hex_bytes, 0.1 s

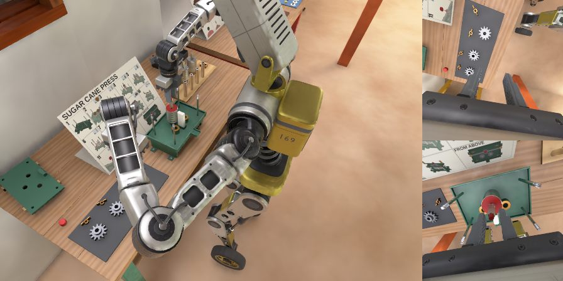R -122 750 797, 0 100 0, 47 0 88, 26. L -198 668 436, 0 100 0, 92 0 -40, 42. Base. Camera 975, 4 79 61, 100 -5 0

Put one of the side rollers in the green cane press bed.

8538B47A0800800800BAC8008008008008008009EF800800800
